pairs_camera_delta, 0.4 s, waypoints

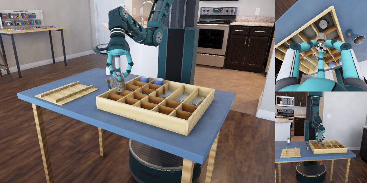R -74 -70 906, 4 91 40, 3 -40 91, 28, tips 0 -23 152, 20 11 152, -18 10 152. Base. Camera 415, 1 -93 -36

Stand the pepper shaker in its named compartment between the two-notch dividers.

position x=+100 y=+29 z=-74 rotation rx=-1.6 ry=-16.5 rz=-6.0 grip=-14 thumb thumb_x=+0 thumb_y=+13 thumb_z=-5 index index_x=-15 index_y=-10 index_z=-8 middle middle_x=+14 middle_y=-9 middle_z=-7 | base forward=-1 left=+0 turn_left=+0.0
